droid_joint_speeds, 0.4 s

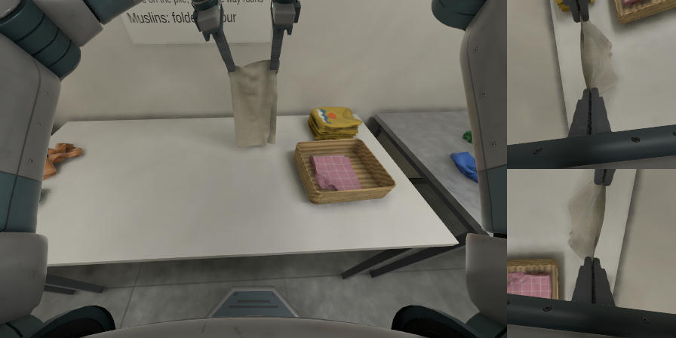R joints 122 11 -114 60 -64 80 -47, 773 -68 369, 26 4 -97, 97 1 26, 2. L joints 109 20 -86 67 101 -86 -40, 769 75 364, 26 -24 -94, -97 -5 -26, 2. Torso joints 654. Base. Head 0 49. Camera 135 0 576, 66 0 -75, 0 -100 0

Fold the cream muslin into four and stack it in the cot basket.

[0.01, 0.16, -0.05, 0.51, -0.09, -0.20, 0.30, 0.96, -0.07, 0.17, -0.07, 0.46, -0.05, 0.15, 0.27, 1.00, 0.000, 0.000, 0.000, 0.000, 0.00, 0.00]
